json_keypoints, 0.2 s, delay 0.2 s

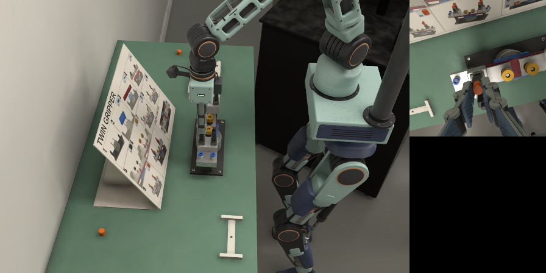R 421 204 186, 0 0 -100, 1 -100 0, 15. Base. Camera 360 1154 1144, 4 -69 -73, -100 -7 1
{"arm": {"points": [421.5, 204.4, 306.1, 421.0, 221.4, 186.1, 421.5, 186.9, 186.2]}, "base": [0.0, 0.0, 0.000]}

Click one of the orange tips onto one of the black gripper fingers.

{"arm": {"points": [421.5, 204.3, 306.0, 420.9, 226.5, 186.0, 421.5, 181.7, 186.1]}, "base": [0.1, 0.1, 0.000]}
